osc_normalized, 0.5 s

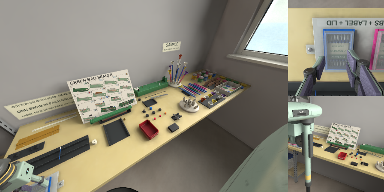R 519 273 51, 1 0 -100, 0 100 0, 42. Base. Camera 231 -45 557, 69 -41 -59, -51 -86 0

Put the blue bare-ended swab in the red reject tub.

[0.628, -0.250, 0.014, 0.009, -0.268, -0.010, 0.85, 0.000, 0.000, 0.000]
